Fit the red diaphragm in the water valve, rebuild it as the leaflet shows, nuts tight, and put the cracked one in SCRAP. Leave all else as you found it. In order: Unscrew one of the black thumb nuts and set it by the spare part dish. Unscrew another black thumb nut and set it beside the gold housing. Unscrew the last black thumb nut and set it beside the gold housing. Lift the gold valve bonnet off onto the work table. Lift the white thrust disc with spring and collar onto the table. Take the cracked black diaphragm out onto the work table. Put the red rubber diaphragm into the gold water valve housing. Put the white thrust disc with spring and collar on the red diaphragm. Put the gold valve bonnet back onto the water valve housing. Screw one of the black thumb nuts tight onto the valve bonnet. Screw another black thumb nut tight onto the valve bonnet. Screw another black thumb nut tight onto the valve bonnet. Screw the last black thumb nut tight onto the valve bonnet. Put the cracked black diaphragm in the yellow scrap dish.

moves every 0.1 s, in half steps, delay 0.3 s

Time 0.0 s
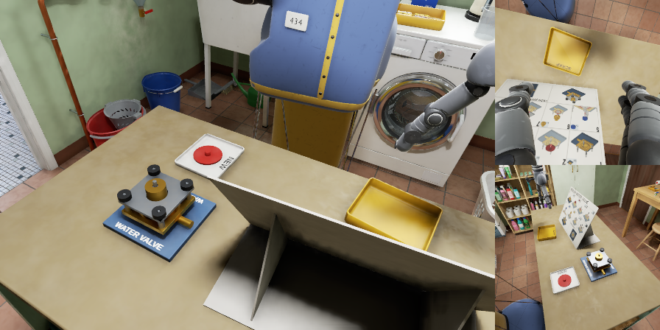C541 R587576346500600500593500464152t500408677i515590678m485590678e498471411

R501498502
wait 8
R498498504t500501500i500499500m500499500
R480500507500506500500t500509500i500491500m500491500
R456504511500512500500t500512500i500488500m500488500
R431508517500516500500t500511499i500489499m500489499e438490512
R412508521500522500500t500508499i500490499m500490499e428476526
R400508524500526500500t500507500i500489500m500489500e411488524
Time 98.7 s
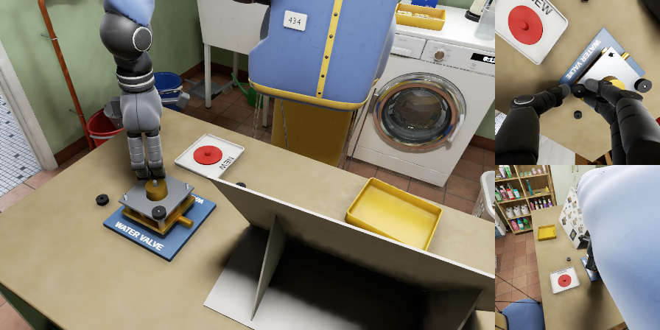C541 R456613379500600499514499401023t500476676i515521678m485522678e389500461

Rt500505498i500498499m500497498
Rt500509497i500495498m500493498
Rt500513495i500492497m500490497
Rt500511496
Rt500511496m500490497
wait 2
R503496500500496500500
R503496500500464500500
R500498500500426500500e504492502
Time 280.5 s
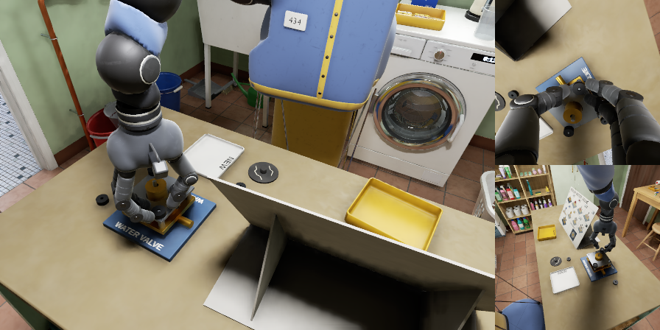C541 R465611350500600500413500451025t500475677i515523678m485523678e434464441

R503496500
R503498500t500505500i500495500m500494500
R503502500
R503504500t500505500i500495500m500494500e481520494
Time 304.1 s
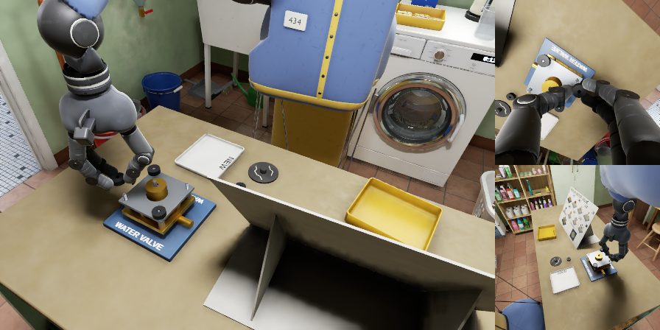C541 R446604360500600500400500496014t500481676i515518677m485518677e401484456

R504496502500500500500
hold
hold
hold
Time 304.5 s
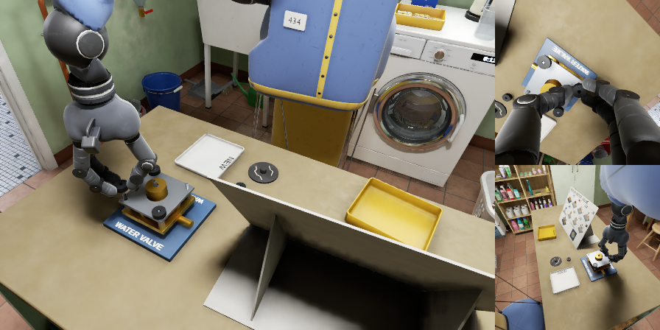C541 R447607360500600499400500494014t500481676i515518677m485518677e401486454

R503498500
R503502500
R504508502
R502510503
R501508502
R503508500
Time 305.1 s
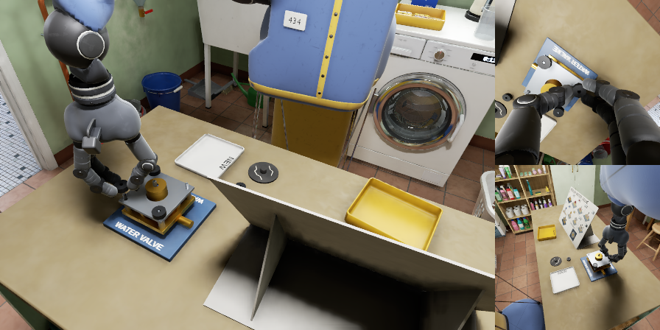C541 R447607360500600500400500494014t500481676i515518677m485518677e401486454

R504508502
R504510502
R503510500
R503508500
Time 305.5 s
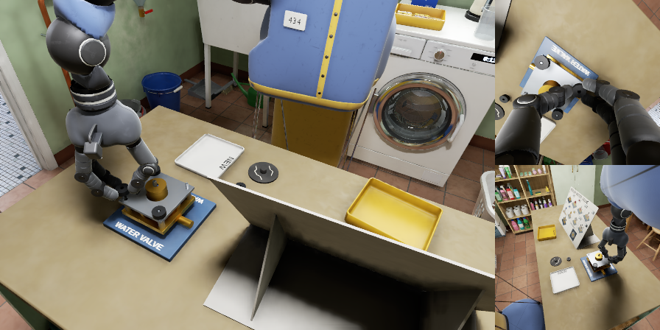C541 R447610360500600500400500494014t500481676i515518677m485518677e401487453

R503504500
hold
hold
R504496499500540500500
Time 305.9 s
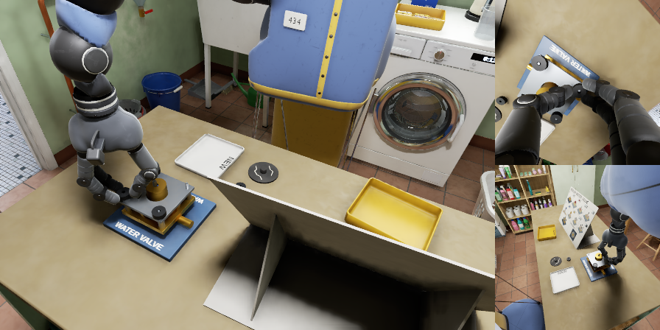C541 R447612360500600500400500494014t500481676i515518677m485518677e400489453

R504498499500580500500
R502498499500596500500e488524496
R502496499500598500500
R503496500498598501500
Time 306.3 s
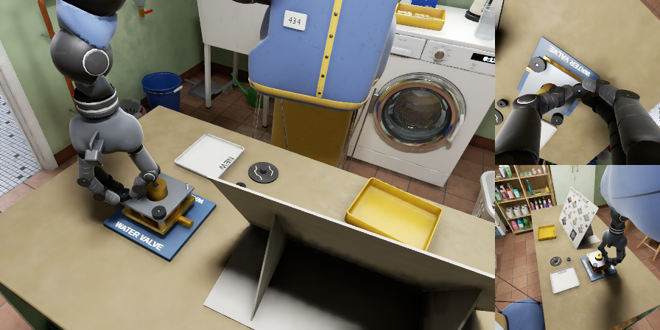C541 R447613360500600500400500505014t500481676i515518677m485518677e400490452

R502498499498598501500e489526495
R502498499500598500500
R501496502500596500500
R501498502500596500500e491524494
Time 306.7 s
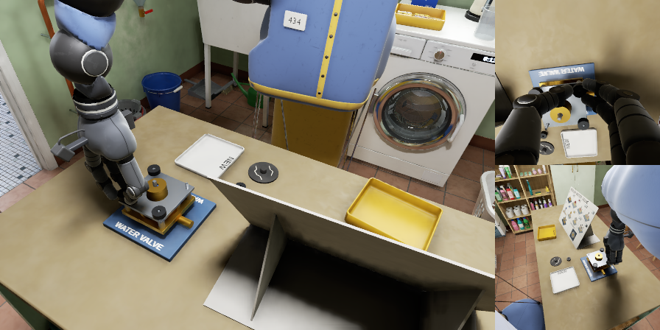C541 R447613359500600499429500570014t500481676i515518677m485518677e397495452

R501498502500596500500
R501496502500598500500
R502496503500598500500e492522496
R502498503501596502500
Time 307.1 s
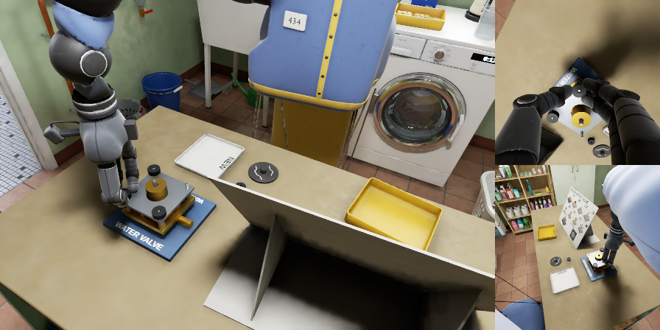C541 R446613359500600499494501600014t500481676i515518677m485518677e395499452

R502496503501596502500
R502498503500596500500t500510496m500494498e489526498
R502500503500598500500
R503498505501596502500e493520497
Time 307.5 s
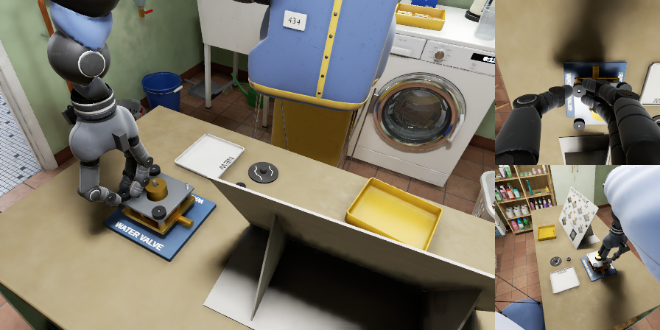C541 R446613359499600500562500579014t500480676i515517677m485517677e393503451

R503496505501592502500e503494500
R503498505500592500500e504488502
R505498504498594501500
R505498504500594503500e494514499
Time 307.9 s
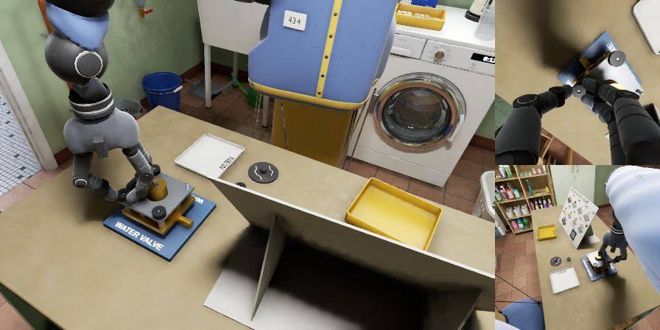C541 R445613360500600501598500518014t500480676i515517677m485517677e391507451

R505498504501594502500t500511496i500495499
R505496504500590500500e497508500
R505496504500588500500e502488503
R505496504500590500500e503492500
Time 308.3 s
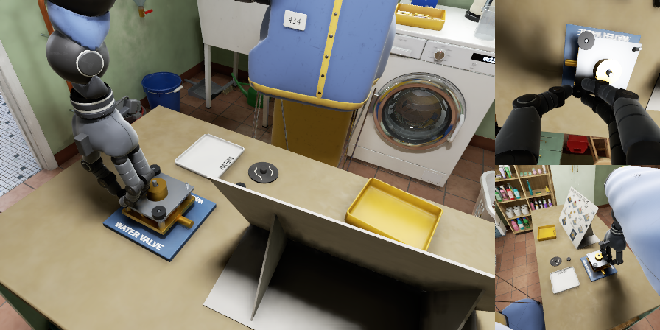C541 R445613360500600500587500450014t500480676i515516677m485517677e391506452

R507496503500594500500
R506498501500594500500e493522497
R506498501500596500500
R506498501500596500500e495520496
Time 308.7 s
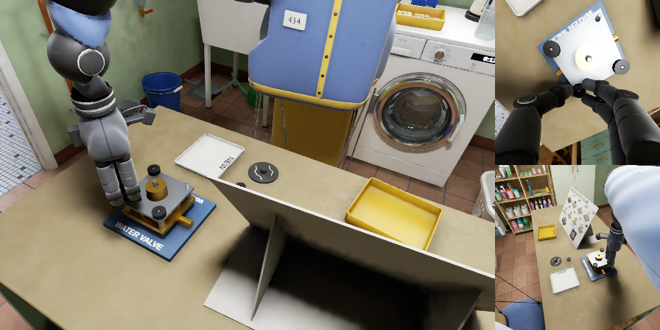C541 R446613361501600500536500407014t500481676i515517678m485518677e392505452

R506498501500568500500
R506496501500530500500
hold
hold
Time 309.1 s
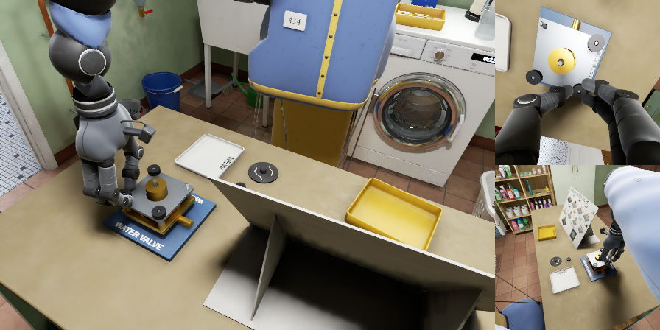C541 R446613361501600500466500406014t500481676i515517678m485518677e390509452

R504494502t500506498i500496499m500494499e503494498
R504490502t500501500i500499500m500499500e507482500
R504486502t500499500i500501500m500501500e508478501
R503486500500492500500t500497500i500502499m500502499e507482503
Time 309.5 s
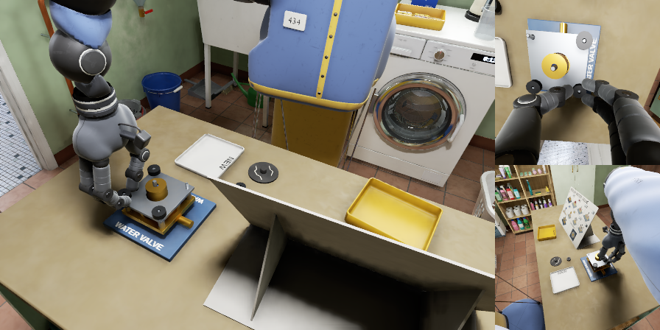C541 R446613361501600500453500412014t500481676i515517678m485518678e390510452

R501484502500460500500t500496500i500503499m500502499e507482503
R500488503500426500500t500497500e507482503
R498492501500408500500t500498500i500504500e507482503
R500494500500404500500m500501500e508482501
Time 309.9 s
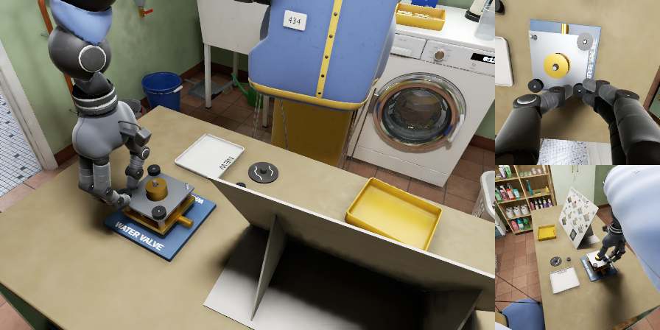C541 R447611361501600500456500410017t500480676i515518678m485521678e392505452

R501496502500404500500t500498500m500501500
R500494500500406500500
R500496500500404500500e510482500
R500498500500404500500
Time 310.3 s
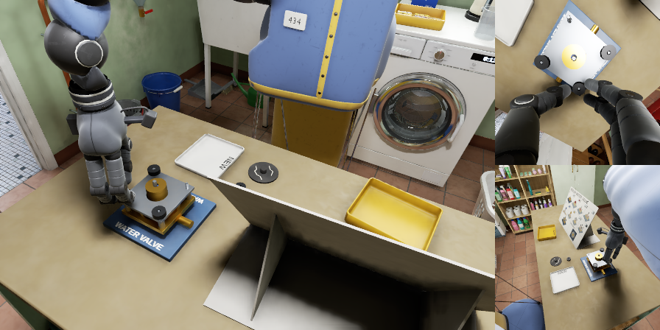C541 R446610361501600500517500401023t500477676i515522678m485522678e394500453

R502496499500404500500
R502496499500406500500e510480500
R502498499500404500500
R503496500500404500500
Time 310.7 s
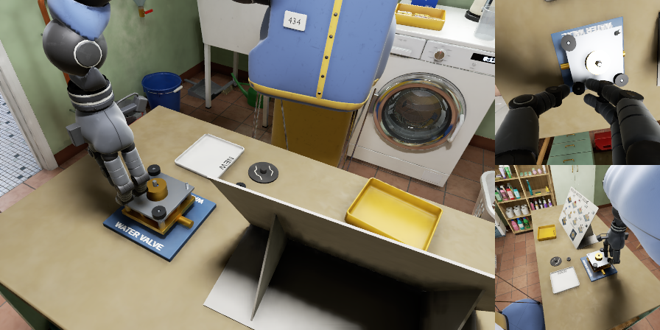C541 R446610361500600501578500437026t500475676i515523678m485523678e396496453

R502496499500408500500
R503496498499412498500
R504498499499410498500
R503498500498406501500
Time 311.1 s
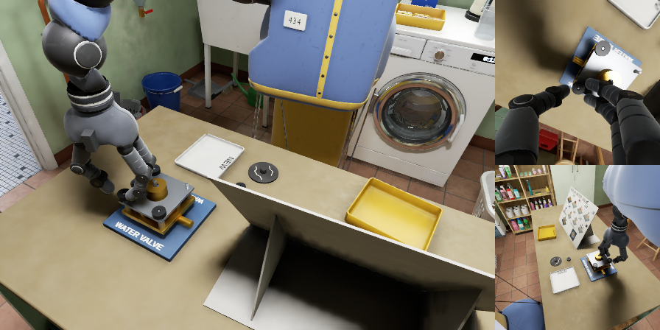C541 R445610360500600501600500504026t500475676i515523678m485523678e399491453

R504496499498402501500
R504496499500402500500e516478498
R504496499500402500500
R506496501500400500500e516478498
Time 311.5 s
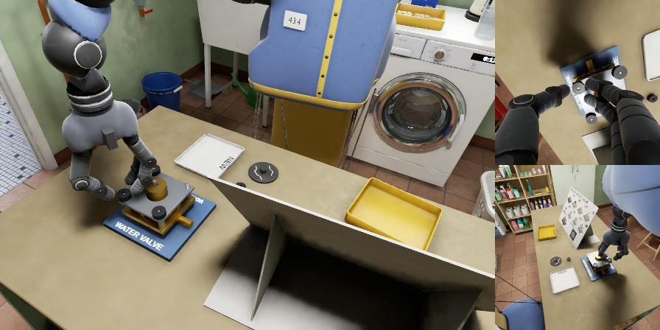C541 R445610360500600500575500566026t500475676i515523678m485523678e400489453

R506496501500400500500
R504498502500402500500e517478500
R504498502499402498500
R504496502499400498500e518476502
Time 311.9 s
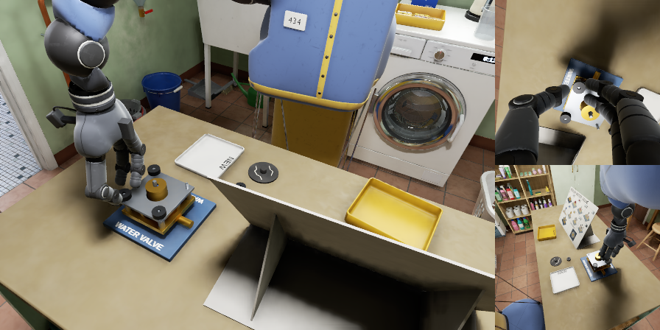C541 R446610359499600500510500599026t500475676i515523678m485523678e404483453

R505496504500400500500
R507494503500400500500
R505498504500402500500
R501498504499400498500e520478501
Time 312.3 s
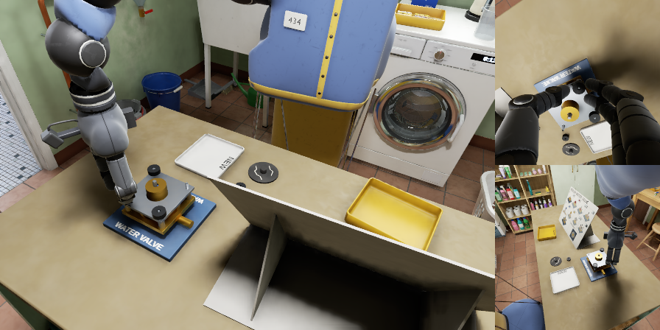C541 R446610359500600500440500580026t500475676i515523678m485523678e408477453

R502500503499400498500
R502504503500402500500
R502506503500416500500
R503502500500456500500
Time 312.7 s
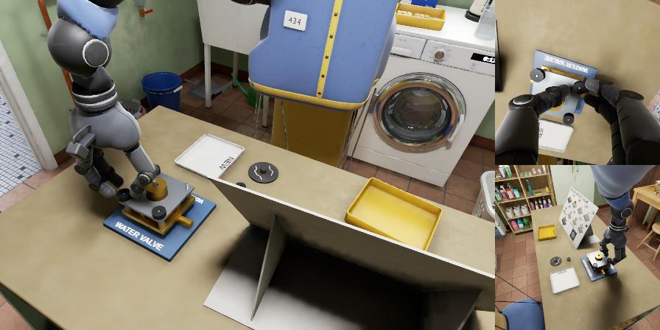C541 R447610360500600500401500517026t500475676i515523678m485523678e413471454

Rt500500501
R501496502500498500500
hold
hold
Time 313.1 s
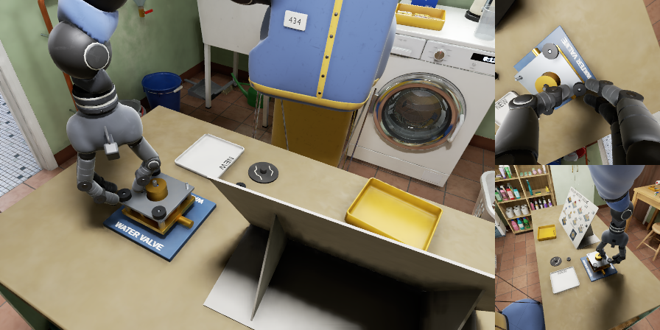C541 R447611360500600500408500462025t500475676i515523678m485523678e417468453

R504502502t500506500i500494501m500494501
R504506502i500491501m500490501e484520494
R503506500t500506500i500495500m500495500e478526496
Rt500506499i500500499m500500499e478526496
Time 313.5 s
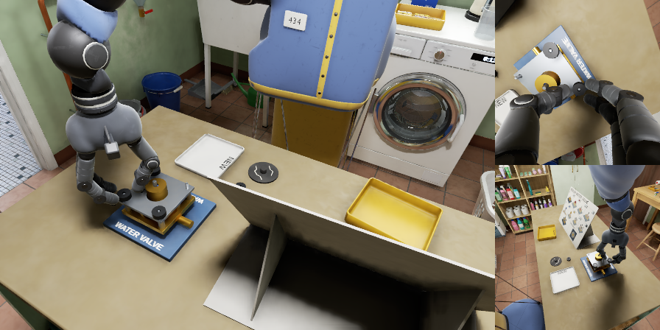C541 R447611360500600500408500461026t500475677i515523678m485523678e417468453

R504502502t500504498i500497498m500496498e479524498
R504502502500508500500t500508497i500493498m500492498e472532498
R504502499500542500500t500511496i500489497m500488497e444566498
R504500499500578500500t500511496m500488496e443574496
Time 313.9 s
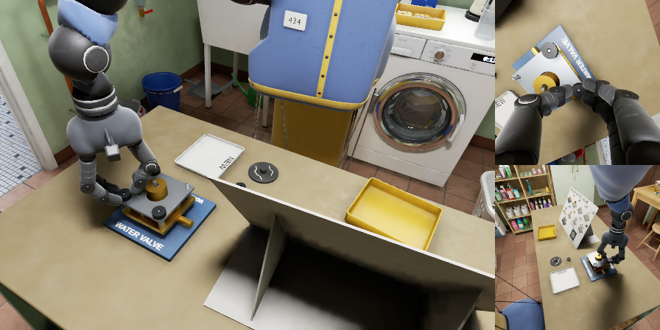C541 R447612360500600500408500461016t500480677i515519678m485519679e414471453

R502500499500596500500t500510496
R504500499501602502500
R504500499501600502500
R502502499500600500500e484528494
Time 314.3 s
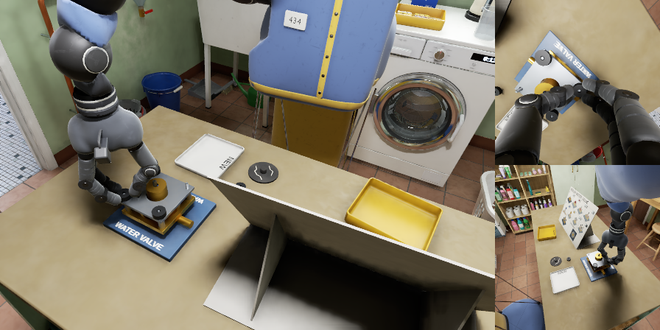C541 R447612360501600499401501489013t500482676i515517678m485518679e405481453

R503500500500602500500
R503500500501602502500
R503502500501600502500
R501500502500596500500e488526496
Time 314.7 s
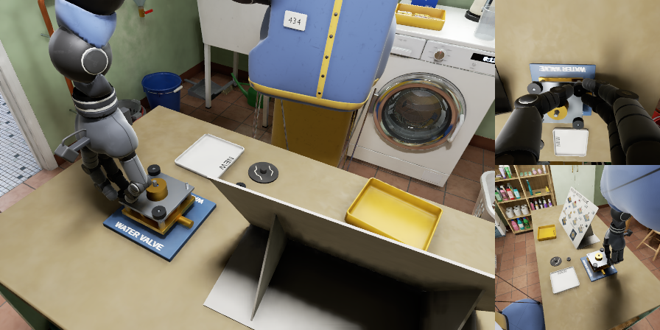C541 R446612359500600499420501560013t500482676i515517678m485518678e401488453

R501500502500592500500e496512498
R501500502501592502500e500510493
R501500502501594502500
R502502503500598500500e488526496
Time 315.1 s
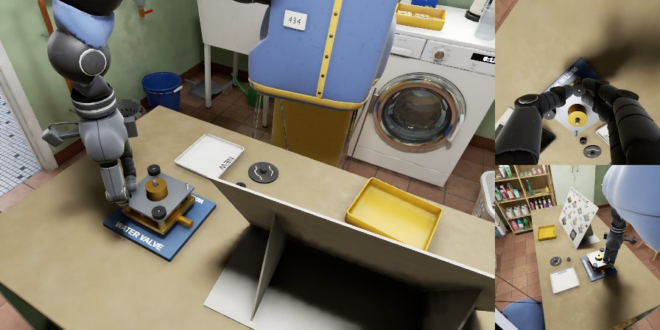C541 R446612359500600500481500598013t500482676i515517678m485518678e398493452

R502502503500600500500
R502500503501600502500
R502500503501600502500e489526495
R502502503500598500500
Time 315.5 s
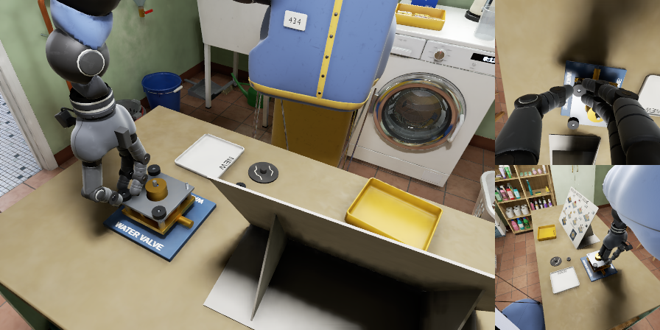C541 R445612359500600500549500587013t500481676i515517678m485518678e397495452

R503500505500596500500e487524499
R503500505500596500500m500491497
R505502504501596502500e490522497
R505500504501596502500
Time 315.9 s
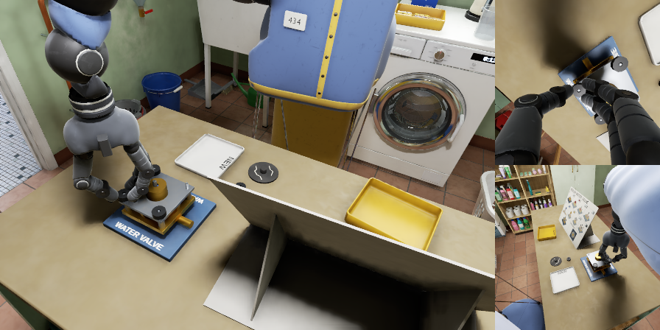C541 R445612360500600500595500531013t500481676i515517678m485517678e394500452

R505500504500596500500
R505502504500594500500e490524500
R505502504500596500500
R507500503500596500500e496512498
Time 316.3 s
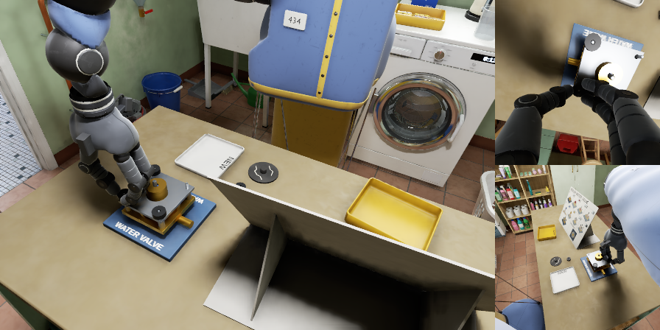C541 R445612360500600501592500461013t500481676i515517678m485518678e392504452

R507502503500594500500e504488502
R507502503500588500500
R507500503500590500500e497510500
R506502501500594500500
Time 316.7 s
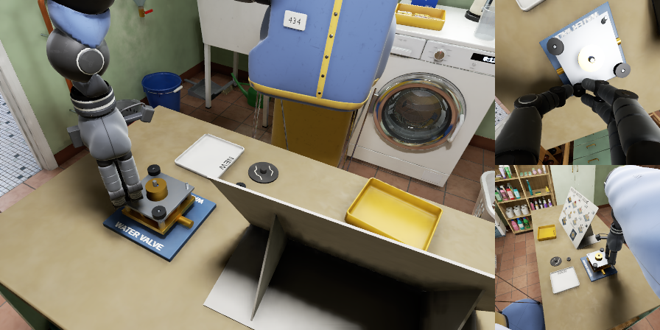C541 R446612361501600500543500410013t500481676i515516678m485518678e391507452

R506500501500590500500
R506500501500556500500
hold
hold
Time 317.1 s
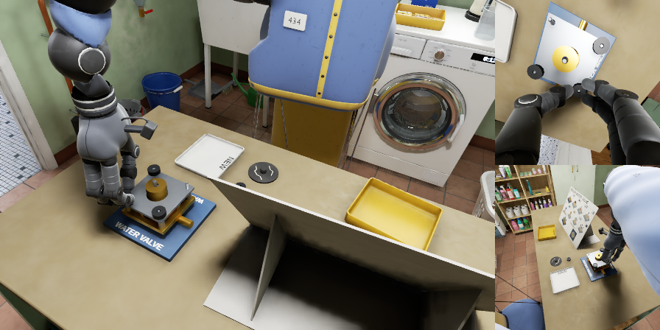C541 R446612361501600500477500403013t500481676i515516678m485518678e391507452

hold
R504498502t500506498i500496499m500495499e504486502
R504496502t500499500i500499500m500499500e508478501
R504492502t500498500i500501500m500501500e507480503
